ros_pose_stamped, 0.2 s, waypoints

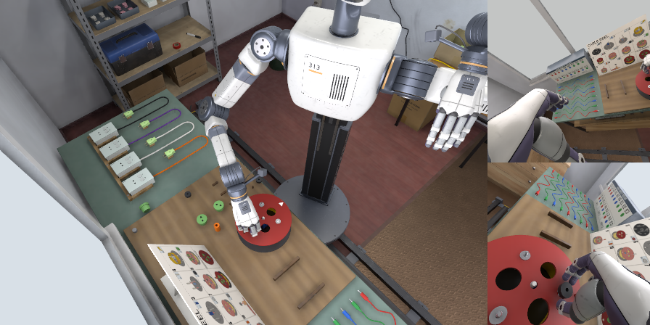R 489 -102 105, 0 -1 -100, 64 77 -1, 32, tips 14 23 124, 24 70 126, 6 70 125, -9 40 65, -21 39 59. L 250 300 569, 0 0 -100, -100 0 0, 96, tips 15 12 123, 21 -106 124, 4 -106 125, -13 -107 122, -28 -104 102. Base. Camera 908 164 1177, -49 -32 -81, -46 89 -7
right_pose: {position: {x: 0.4887, y: -0.1024, z: 0.1053}, orientation: {x: 0.339, y: 0.941, z: -0.005, w: 0.001}}
right_gripper: {position: 0.0320}
right_thumb: {thumb_x: 0.0145, thumb_y: 0.0232, thumb_z: 0.1245}
right_index: {index_x: 0.0238, index_y: 0.0704, index_z: 0.1256}
right_middle: {middle_x: 0.0064, middle_y: 0.0700, middle_z: 0.1252}
right_ring: {ring_x: -0.0094, ring_y: 0.0400, ring_z: 0.0652}
right_little: {little_x: -0.0213, little_y: 0.0392, little_z: 0.0586}
left_pose: {position: {x: 0.2495, y: 0.2996, z: 0.5687}, orientation: {x: -0.707, y: 0.707, z: 0.000, w: 0.000}}
left_gripper: {position: 0.0960}
left_thumb: {thumb_x: 0.0151, thumb_y: 0.0120, thumb_z: 0.1231}
left_index: {index_x: 0.0211, index_y: -0.1057, index_z: 0.1242}
left_middle: {middle_x: 0.0040, middle_y: -0.1062, middle_z: 0.1253}
left_ring: {ring_x: -0.0125, ring_y: -0.1069, ring_z: 0.1215}
left_little: {little_x: -0.0281, little_y: -0.1044, little_z: 0.1022}
base: {forward: 0.0000, left: 0.0000, turn_left: 0.000}

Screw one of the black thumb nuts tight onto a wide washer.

right_pose: {position: {x: 0.4895, y: -0.1028, z: 0.1063}, orientation: {x: 0.106, y: 0.994, z: -0.004, w: -0.002}}
right_gripper: {position: 0.0317}
right_thumb: {thumb_x: 0.0149, thumb_y: 0.0238, thumb_z: 0.1245}
right_index: {index_x: 0.0237, index_y: 0.0704, index_z: 0.1256}
right_middle: {middle_x: 0.0063, middle_y: 0.0696, middle_z: 0.1251}
right_ring: {ring_x: -0.0104, ring_y: 0.0400, ring_z: 0.0662}
right_little: {little_x: -0.0213, little_y: 0.0392, little_z: 0.0595}
left_pose: {position: {x: 0.2497, y: 0.3002, z: 0.5683}, orientation: {x: -0.707, y: 0.707, z: 0.000, w: 0.000}}
